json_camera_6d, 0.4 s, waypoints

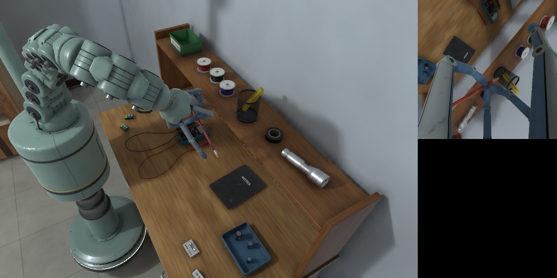R -29 -65 921, 41 16 90, 80 -53 -27, 5, tips 0 -9 165, 118 -38 181, 5 7 165, -5 7 165, -118 -38 181. Camera 1861, 0 -69 -72
{"arm": {"position": [-0.029, -0.065, 0.921], "rotation": [-0.432, -0.832, 0.347, 0.803, -0.530, -0.271], "gripper": 0.005, "thumb": [0.000, -0.009, 0.165], "index": [0.118, -0.038, 0.181], "middle": [0.005, 0.007, 0.165], "ring": [-0.005, 0.007, 0.165], "little": [-0.118, -0.038, 0.181]}}

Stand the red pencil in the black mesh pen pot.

{"arm": {"position": [-0.005, -0.172, 0.879], "rotation": [-0.164, -0.985, 0.045, 0.857, -0.165, -0.488], "gripper": 0.000, "thumb": [0.000, -0.007, 0.164], "index": [0.118, -0.038, 0.181], "middle": [0.003, 0.004, 0.163], "ring": [-0.004, 0.005, 0.164], "little": [-0.118, -0.038, 0.181]}}
